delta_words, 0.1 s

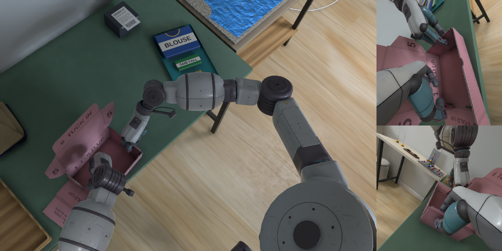R -58 1454 530, -10 98 -14, -60 -17 -78, 0, tips 22 48 151, 24 75 154, 9 56 80. L -203 1429 397, -52 84 -14, -5 -20 -98, 21, tips 24 -28 133, 26 -85 135, 9 -54 92. Base. Camera 1509, 11 91 39, 99 -11 0

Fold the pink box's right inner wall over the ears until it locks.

R down 1t503523490i504474490m500500500 L right 13 down 1 away 12 tipaway 8 ccw 13 tipright 13 close 3t500497500i500500500m500500500 B500500500
